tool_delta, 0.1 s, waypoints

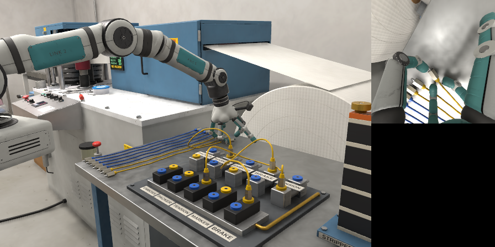R 162 378 1163, 24 97 10, -89 26 -37, 41, tips 0 -28 133, 113 -37 129, 16 23 133, -16 23 133, -113 -36 129. Base. Camera 1189, -1 26 97, 100 3 0

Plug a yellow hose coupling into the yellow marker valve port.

R500501504500500500491t500505500i500500501m497496500r503496500l500500500 B500499500
